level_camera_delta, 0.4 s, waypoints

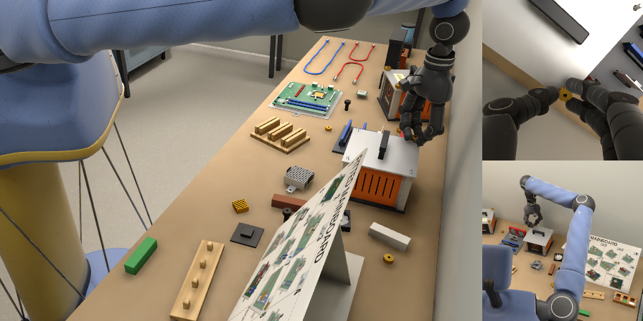R 435 526 867, 0 100 0, -21 0 98, 7, tips 0 -16 176, 15 13 177, -15 15 177. Base. Camera 662, 0 57 82, 100 -1 0

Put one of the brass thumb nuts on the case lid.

R497501501499590501493t500507498i500496498m500494498 B500500500
